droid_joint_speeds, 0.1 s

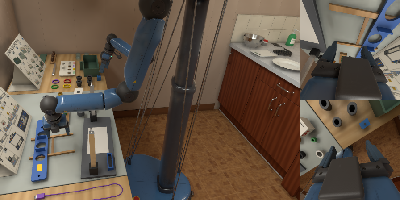R joints 43 -4 105 12 -91 -32, 378 -430 128, 26 3 -97, -16 -98 -8, 94. L joints 13 8 80 20 -88 94, 488 229 72, 8 -34 -94, 96 29 -3, 76. Torso joints 820. Base. Camera 112 1088 813, -5 -85 -52, -100 1 8

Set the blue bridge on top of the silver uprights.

[0.00, -0.01, 0.02, 0.00, 0.00, 0.00, 0.00, -0.23, 0.53, -0.62, -0.67, 0.08, 0.28, 0.19, 0.000, 0.000, 0.000, 0.00]
